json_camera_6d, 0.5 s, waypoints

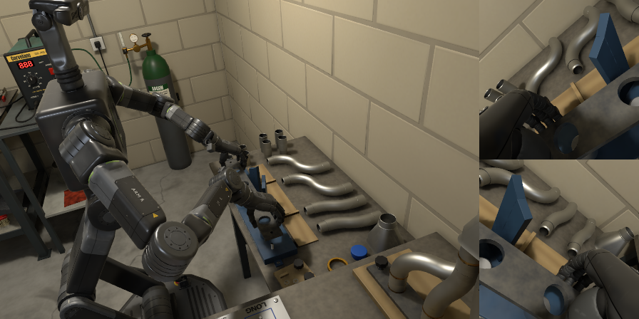R 79 194 1146, 13 83 54, 94 -27 20, 52, tips 15 15 125, 21 81 126, 4 82 126, -13 82 122, -28 77 109. L -20 37 1414, 13 83 54, -94 27 -19, 52, tips 15 -15 125, 21 -81 126, 4 -81 126, -13 -82 122, -28 -77 109. Base. Camera 876, -13 -83 -53
{"right": {"position": [0.079, 0.194, 1.146], "rotation": [-0.307, -0.482, 0.821, 0.943, -0.269, 0.195], "gripper": 0.052, "thumb": [0.015, 0.015, 0.125], "index": [0.021, 0.081, 0.126], "middle": [0.004, 0.082, 0.126], "ring": [-0.013, 0.082, 0.122], "little": [-0.028, 0.077, 0.109]}, "left": {"position": [-0.020, 0.037, 1.414], "rotation": [0.303, 0.484, -0.821, -0.944, 0.272, -0.189], "gripper": 0.052, "thumb": [0.015, -0.015, 0.125], "index": [0.021, -0.081, 0.126], "middle": [0.004, -0.081, 0.126], "ring": [-0.013, -0.082, 0.122], "little": [-0.028, -0.077, 0.109]}, "base": [0.000, 0.000, 0.000]}

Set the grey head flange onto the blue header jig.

{"right": {"position": [0.081, 0.211, 1.156], "rotation": [-0.303, -0.481, 0.823, 0.944, -0.269, 0.190], "gripper": 0.037, "thumb": [0.018, 0.057, 0.110], "index": [0.020, 0.057, 0.121], "middle": [0.004, 0.067, 0.122], "ring": [-0.013, 0.075, 0.121], "little": [-0.028, 0.077, 0.109]}, "left": {"position": [-0.019, 0.054, 1.424], "rotation": [0.309, 0.482, -0.820, -0.942, 0.276, -0.192], "gripper": 0.037, "thumb": [0.017, -0.057, 0.110], "index": [0.020, -0.057, 0.121], "middle": [0.004, -0.067, 0.122], "ring": [-0.012, -0.076, 0.121], "little": [-0.028, -0.077, 0.109]}, "base": [0.000, 0.000, 0.000]}
